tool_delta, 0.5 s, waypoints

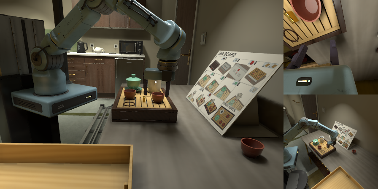R 92 164 590, 2 99 12, 99 0 -15, 67. Base. Camera 1098, 1 28 96, 100 -3 0

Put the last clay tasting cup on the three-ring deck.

R454560500485528563500 B500500500
